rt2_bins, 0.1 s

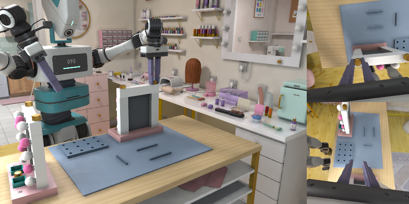R 503 -301 307, 16 40 -90, 93 -36 0, 33. L 556 177 263, 0 0 -100, -22 -97 0, 23. Base. Camera 1338 -791 503, -61 75 -27, 78 63 1

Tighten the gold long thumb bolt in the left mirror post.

0 128 128 128 128 128 128 189 128 128 128 128 128 127 187 128 128 128
